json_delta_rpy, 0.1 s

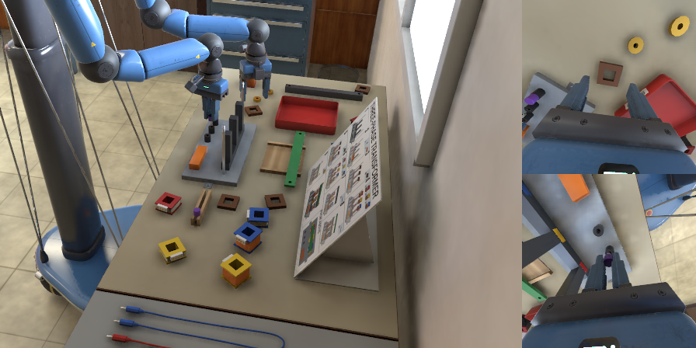R 369 70 864, 0 0 -100, -97 26 0, 16. L 470 255 849, -1 -1 -100, 88 48 -1, 68. Base. Camera 719 -1241 1672, -11 79 -61, 98 17 4

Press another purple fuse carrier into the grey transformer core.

{"right": {"position": {"x": -0.2, "y": 0.7, "z": -0.2}, "grip": 0.00}}
